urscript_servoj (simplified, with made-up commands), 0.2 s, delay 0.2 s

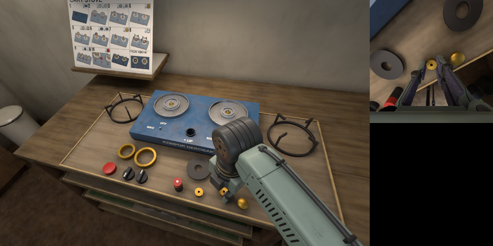R joints 65 88 -84 130 92 -95 -102, 592 -2 37, 0 0 -100, -22 -97 0, 22. Torso joints 617. Base. Camera 390 -68 554, 49 46 -74, 62 -78 -8
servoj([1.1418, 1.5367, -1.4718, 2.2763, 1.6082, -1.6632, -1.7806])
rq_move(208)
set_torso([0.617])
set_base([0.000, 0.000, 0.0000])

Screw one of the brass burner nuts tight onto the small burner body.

servoj([1.1339, 1.5499, -1.4384, 2.2666, 1.6392, -1.6805, -1.7975])
rq_move(227)
